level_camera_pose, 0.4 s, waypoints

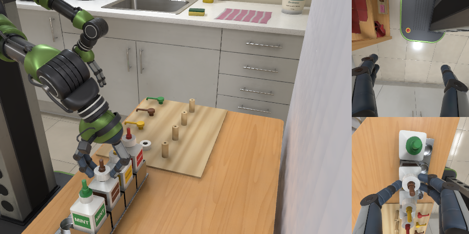R -159 481 583, -7 100 1, -98 -8 16, 32, tips 0 -25 144, 12 24 146, -12 24 146. L -367 574 1280, 0 100 0, -95 0 32, 126, tips 0 75 145, 12 -74 147, -12 -74 147. Base. Camera 1394, 1 50 86, 100 -1 0
R460620396493600501402492516032t500500500i500500500m500500500 L408643570500600500405500532126t500500500i500500500m500500500 B500500500

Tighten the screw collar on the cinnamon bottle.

R460620396494600496421493439037t500498500i500504500m500504500
